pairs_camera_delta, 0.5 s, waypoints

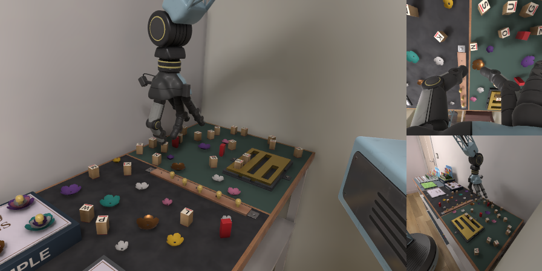R -99 -3 758, -6 93 37, 55 -28 79, 26, tips 0 -26 175, 30 125 157, 0 23 178, -30 125 157. Base. Camera 394, 6 -93 -37

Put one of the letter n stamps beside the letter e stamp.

position x=-36 y=+16 z=+27 rotation rx=+3.0 ry=-8.3 rz=-5.1 thumb thumb_x=+0 thumb_y=+0 thumb_z=+0 index index_x=+0 index_y=-1 index_z=+1 middle middle_x=+0 middle_y=-1 middle_z=+0 ring ring_x=+0 ring_y=-1 ring_z=+1 | base forward=+0 left=+0 turn_left=+0.0
